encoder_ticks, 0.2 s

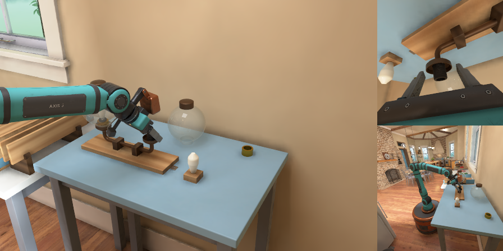R joints -26 -14 116 0 40 0, 588 253 114, 55 26 -79, -44 90 0, 77. Base. Camera 362 -842 698, 28 85 -44, 95 -32 -1
1756,1891,3373,2046,2499,2046,77,0,0,2048

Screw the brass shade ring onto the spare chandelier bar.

1766,1900,3325,2059,2550,2001,77,0,0,2048
